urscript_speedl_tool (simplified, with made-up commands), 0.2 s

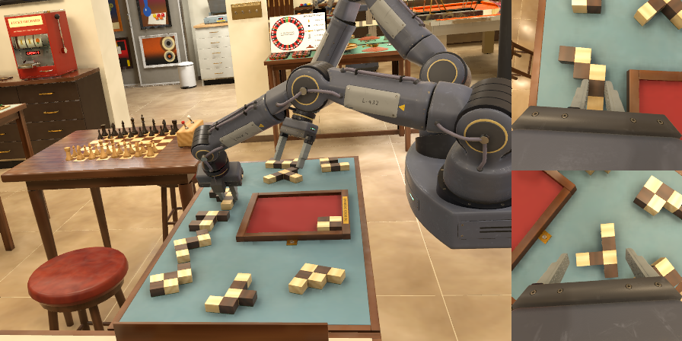R 48 491 1452, -40 87 -28, -58 0 82, 97. L -127 523 1302, 11 83 54, 98 -1 -19, 27. Base. Camera 550, -3 33 94, 99 10 0

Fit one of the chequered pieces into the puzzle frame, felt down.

right: speedl(in_tool([0.000, 0.000, 0.000, 0.00, 0.00, 0.00]), a=5)
right: rq_move(30)
left: speedl(in_tool([0.050, 0.009, -0.072, 0.00, 0.00, 0.00]), a=5)
left: rq_move(217)
set_base([0.000, 0.000, 0.00])
